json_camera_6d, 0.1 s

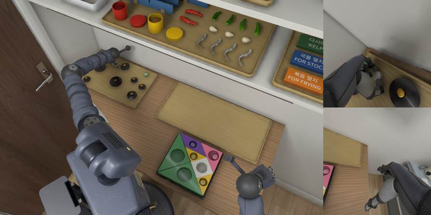R 349 275 948, 3 51 86, 84 -49 26, 96, tips 15 -12 123, 21 106 124, 4 106 125, -13 107 122, -28 104 102. L -306 -281 1597, 4 51 86, 54 71 -45, 11, tips 18 -28 106, 18 -65 108, 7 -43 70, -10 -40 63, -21 -40 57. Base. Camera 2043, -3 -51 -86
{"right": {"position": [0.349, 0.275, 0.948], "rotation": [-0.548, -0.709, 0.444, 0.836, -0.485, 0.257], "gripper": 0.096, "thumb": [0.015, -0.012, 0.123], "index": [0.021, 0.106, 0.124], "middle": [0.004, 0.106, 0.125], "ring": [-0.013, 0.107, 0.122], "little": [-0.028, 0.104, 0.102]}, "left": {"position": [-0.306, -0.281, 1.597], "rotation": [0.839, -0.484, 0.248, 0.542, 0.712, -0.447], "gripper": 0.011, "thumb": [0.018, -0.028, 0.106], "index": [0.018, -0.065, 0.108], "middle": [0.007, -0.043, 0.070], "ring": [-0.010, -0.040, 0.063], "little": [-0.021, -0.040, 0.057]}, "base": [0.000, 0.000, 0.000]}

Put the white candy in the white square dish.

{"right": {"position": [0.349, 0.275, 0.948], "rotation": [-0.548, -0.709, 0.444, 0.836, -0.485, 0.257], "gripper": 0.096, "thumb": [0.015, -0.012, 0.123], "index": [0.021, 0.106, 0.124], "middle": [0.004, 0.106, 0.125], "ring": [-0.013, 0.107, 0.122], "little": [-0.028, 0.104, 0.102]}, "left": {"position": [-0.306, -0.281, 1.597], "rotation": [0.839, -0.484, 0.248, 0.542, 0.712, -0.447], "gripper": 0.000, "thumb": [0.018, -0.032, 0.104], "index": [0.019, -0.057, 0.106], "middle": [0.007, -0.043, 0.068], "ring": [-0.010, -0.040, 0.060], "little": [-0.020, -0.040, 0.055]}, "base": [0.000, 0.000, 0.000]}
